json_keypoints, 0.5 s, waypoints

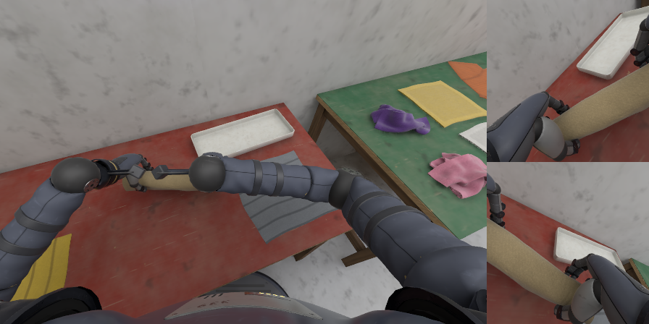R 431 102 890, 0 7 -100, 100 4 0, 45, tips 14 11 124, 24 71 125, 6 71 125, -10 43 56, -22 42 51. L 427 297 889, 0 -7 -100, -100 -3 0, 49, tips 14 -18 124, 22 -85 129, 7 -77 126, -10 -43 56, -22 -42 51. Base. Head 0 54. Camera 123 1 1407, 58 0 -81, 0 -100 0
{"right": {"points": [431.4, 93.9, 1010.1, 398.5, 101.1, 890.4, 463.1, 103.6, 890.3], "thumb": [14.4, 11.3, 124.3], "index": [23.8, 71.3, 125.0], "middle": [6.4, 70.7, 125.2], "ring": [-10.4, 43.2, 56.0], "little": [-22.1, 41.9, 50.7]}, "left": {"points": [427.3, 305.9, 1008.9, 393.0, 296.3, 889.3, 461.6, 298.6, 889.1], "thumb": [14.3, -17.6, 124.1], "index": [22.2, -85.2, 129.0], "middle": [6.8, -77.4, 126.4], "ring": [-10.1, -42.8, 55.7], "little": [-21.8, -41.6, 51.0]}, "base": [0.0, 0.0, 0.000], "head": [0.001, 0.948]}

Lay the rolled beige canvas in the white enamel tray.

{"right": {"points": [440.1, 82.8, 1009.9, 413.8, 89.5, 890.4, 463.5, 92.7, 890.0], "thumb": [16.3, 37.4, 120.1], "index": [22.7, 59.4, 122.3], "middle": [5.4, 57.4, 120.8], "ring": [-10.5, 43.5, 55.9], "little": [-21.7, 41.9, 50.6]}, "left": {"points": [430.7, 294.1, 1009.2, 404.1, 284.0, 889.6, 457.6, 287.1, 889.4], "thumb": [16.9, -37.7, 119.9], "index": [22.7, -89.8, 128.2], "middle": [5.4, -58.8, 120.9], "ring": [-10.2, -43.0, 55.3], "little": [-21.4, -41.4, 51.5]}, "base": [0.0, 0.0, 0.001], "head": [-0.001, 0.948]}
